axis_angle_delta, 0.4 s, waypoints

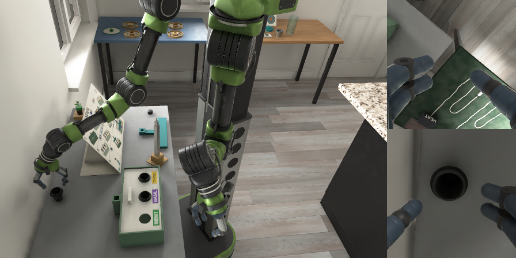R 628 -155 889, -1 1 -100, -99 15 1, 61, tips 0 -40 145, 12 38 147, -12 38 147. L 282 465 1155, -1 -1 -100, -18 98 0, 38, tips 0 29 145, 12 -27 146, -12 -27 146. Base. Camera 613 828 1916, -44 -63 -64, -85 53 6

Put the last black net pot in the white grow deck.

right position: 0.3 -0.2 -1.1; rotation: -0.16 -0.60 -0.79 1.1; thumb: 0.0 0.0 0.0; index: 0.0 0.0 0.0; middle: 0.0 0.0 0.0
left position: -0.1 0.0 0.0; gripper: 3.8; thumb: 0.0 0.0 0.0; index: 0.0 0.0 0.0; middle: 0.0 0.0 0.0
base: 0.0 0.0 0.0
